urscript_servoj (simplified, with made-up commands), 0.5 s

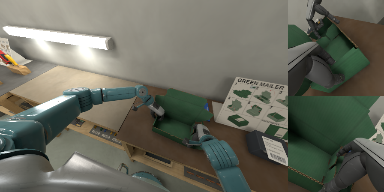R joints 4 20 -30 131 -10 -85 51, 398 -154 68, 12 12 -99, 97 -23 9, 68, tips 15 -12 123, 16 98 126, 6 43 74. L joints 63 30 -79 83 96 -52 -56, 450 46 42, 1 -8 -100, 8 99 -8, 3, tips 15 -34 123, 16 -58 123, 7 -46 61. Torso joints 350. Base. Head 19 47. Camera 127 26 586, 65 22 -73, 32 -95 0
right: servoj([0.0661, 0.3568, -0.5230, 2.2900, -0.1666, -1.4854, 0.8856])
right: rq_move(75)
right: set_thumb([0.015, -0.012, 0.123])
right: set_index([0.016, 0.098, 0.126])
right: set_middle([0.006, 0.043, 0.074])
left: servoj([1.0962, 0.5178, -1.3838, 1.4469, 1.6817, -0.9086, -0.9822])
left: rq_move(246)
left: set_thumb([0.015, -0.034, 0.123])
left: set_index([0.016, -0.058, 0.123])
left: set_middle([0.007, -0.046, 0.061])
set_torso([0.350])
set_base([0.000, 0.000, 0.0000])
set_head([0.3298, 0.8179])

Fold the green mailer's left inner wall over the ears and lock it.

right: servoj([0.0746, 0.3535, -0.5181, 2.2753, -0.1463, -1.4963, 0.8805])
right: rq_move(114)
right: set_index([0.015, 0.090, 0.127])
right: set_middle([0.006, 0.044, 0.074])
left: servoj([1.0628, 0.5003, -1.3924, 1.4012, 1.6845, -0.8987, -1.0227])
left: rq_move(255)
left: set_thumb([0.016, -0.047, 0.119])
left: set_index([0.017, -0.050, 0.121])
left: set_middle([0.007, -0.045, 0.063])
set_torso([0.349])
set_base([0.000, 0.000, 0.0001])
